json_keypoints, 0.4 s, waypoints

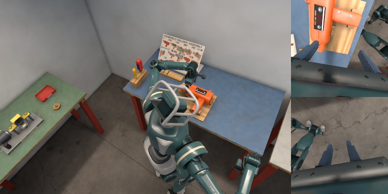R 302 -390 158, 0 0 -100, 52 -85 0, 38. L 374 265 247, 1 0 -100, -87 -49 -1, 110. Base. Camera -237 -529 1471, 18 58 -80, 89 -44 -12
{"right": {"points": [302.0, -390.0, 277.9, 286.7, -364.9, 158.0, 317.0, -414.2, 157.8]}, "left": {"points": [373.1, 264.6, 367.4, 317.6, 233.0, 246.8, 431.1, 296.4, 248.1]}, "base": [0.0, 0.0, 0.000]}

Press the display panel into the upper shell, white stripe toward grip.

{"right": {"points": [302.1, -389.7, 277.3, 286.7, -364.7, 157.4, 317.0, -414.0, 157.2]}, "left": {"points": [373.0, 264.7, 359.4, 316.7, 233.1, 239.2, 430.2, 296.4, 239.7]}, "base": [0.2, 0.0, 0.000]}
